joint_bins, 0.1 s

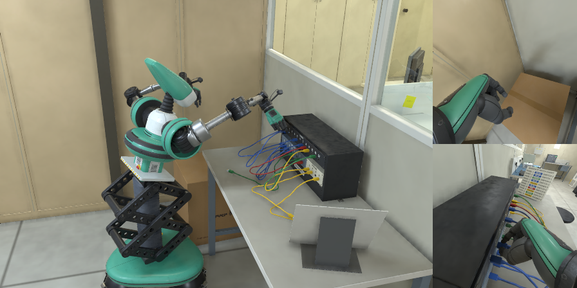R joints 140 20 -126 72 -97 101 -22, 679 -261 957, 46 -20 -86, -35 -94 3, 0, tips 13 37 123, 16 59 125, 7 45 63, -10 43 56, -22 42 51. L joints 107 88 -63 129 -109 92 -99, 488 346 963, 14 -17 -97, -76 -65 0, 14, tips 15 -27 124, 15 -68 126, 6 -43 74, -10 -40 66, -21 -39 59. Torso joints 118. Base. Camera -693 -1769 1776, 48 77 -41, 85 -53 0

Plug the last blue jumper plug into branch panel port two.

126 126 128 122 129 128 128 0 128 128 128 128 128 128 128 128 128 128 128 128 128 128 128 128 128 128 128 128 128 128 37 128 128 128 128 128 128 128 128 128 128 128 128 128 128 128 128 128 128 128
